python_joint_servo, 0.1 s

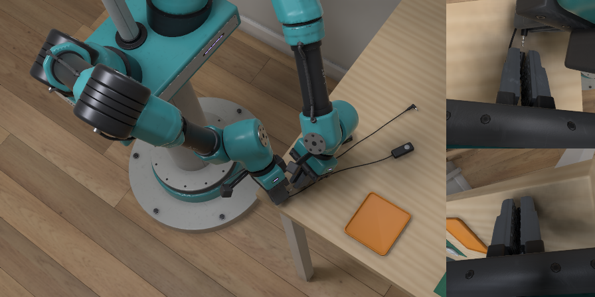R joints -5 47 131 -130 35 53, 575 -119 23, 44 -10 -89, -87 20 -45, 6. L joints -18 58 91 30 38 -108, 593 -60 32, -15 -58 -80, -97 23 1, 7. Camera 1075 -493 1539, -40 23 -89, 75 64 -17
right.servo_j([-0.096, 0.812, 2.288, -2.261, 0.613, 0.923])
right.gripper.move(0.006)
left.servo_j([-0.320, 1.006, 1.596, 0.519, 0.663, -1.890])
left.gripper.move(0.007)

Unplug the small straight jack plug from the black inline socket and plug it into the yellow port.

right.servo_j([-0.095, 0.805, 2.292, -2.259, 0.611, 0.919])
right.gripper.move(0.000)
left.servo_j([-0.318, 1.015, 1.588, 0.519, 0.663, -1.892])
left.gripper.move(0.000)
